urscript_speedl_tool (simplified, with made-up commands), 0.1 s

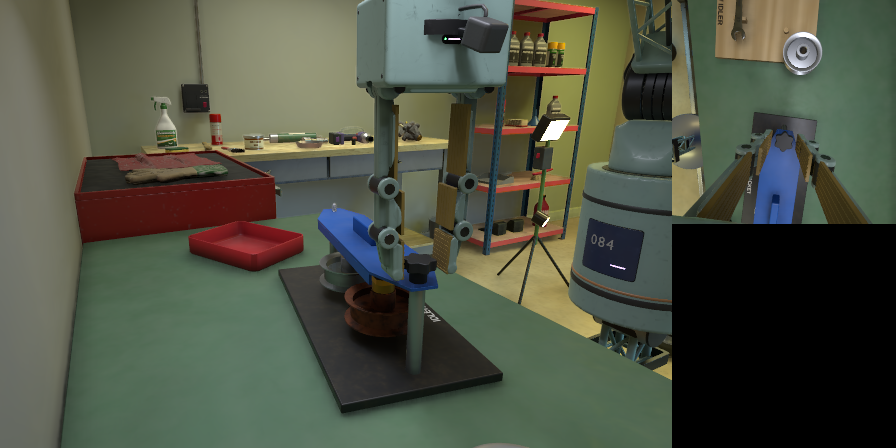R 87 156 443, 0 100 0, -96 1 -28, 47. Camera 314, 0 28 96, 100 0 0

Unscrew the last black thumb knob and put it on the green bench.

speedl(in_tool([0.000, 0.000, 0.000, -0.04, 0.00, 0.00]), a=5)
rq_move(187)
